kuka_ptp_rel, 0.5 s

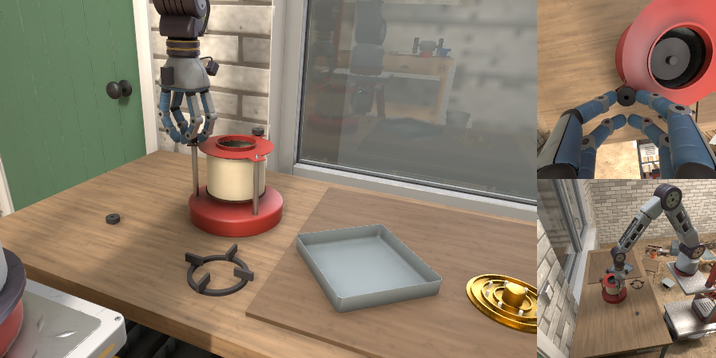R joints -9 32 109 0 39 109, 734 84 184, 0 0 -100, -17 -99 0, 23, tips 18 -19 147, 18 20 147, -18 9 143, -18 -8 143. Torso joints 522. Camera 119 -330 402, 86 33 -39, 38 -93 4

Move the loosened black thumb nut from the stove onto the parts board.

PTP_REL {A1 1.31, A2 -0.04, A3 -0.14, A4 0.02, A5 0.21, A6 -39.86}
GRIP(8.1)
